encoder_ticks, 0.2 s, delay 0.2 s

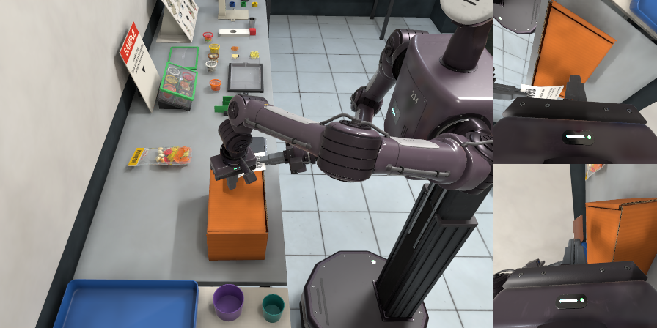R joints 4 27 -69 121 72 -28 -92, 467 -75 224, 97 1 -23, -23 -1 -97, 0. L joints 110 15 -119 81 -60 23 90, 562 43 249, 5 -14 -99, 93 38 -1, 0. Torso joints 819. Base. Camera 540 783 1078, -2 -70 -71, -100 1 2
2094,2360,1264,3419,2862,1731,1005,0,3299,2222,691,2967,1363,2310,3077,0,819,0,0,2048

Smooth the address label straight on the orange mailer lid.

2115,2198,1290,3306,2832,1726,953,0,3278,2120,689,2838,1357,2350,3068,0,819,0,0,2048
